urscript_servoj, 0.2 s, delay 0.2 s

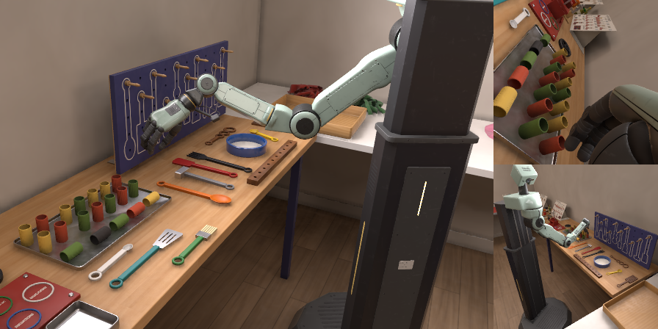R joints -78 39 73 28 -68 -66, 148 770 144, 19 41 -89, -73 67 16, 35, tips 19 27 149, 30 82 150, 8 81 150, -13 48 80. Torso joints 638. Base. Camera -1281 648 744, 90 -11 -42, -10 -99 5
servoj([-1.3644, 0.6890, 1.2727, 0.4838, -1.1861, -1.1506])
rq_move(178)
set_thumb([0.019, 0.027, 0.149])
set_index([0.030, 0.082, 0.150])
set_middle([0.008, 0.081, 0.150])
set_ring([-0.013, 0.048, 0.080])
set_torso([0.638])
set_base([0.000, 0.000, 0.0000])

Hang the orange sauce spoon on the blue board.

servoj([-1.3375, 0.8772, 0.8754, 0.5725, -1.3493, -1.3034])
rq_move(189)
set_thumb([0.019, 0.031, 0.148])
set_index([0.030, 0.079, 0.150])
set_middle([0.008, 0.080, 0.150])
set_ring([-0.013, 0.049, 0.080])
set_base([0.000, 0.000, 0.0002])
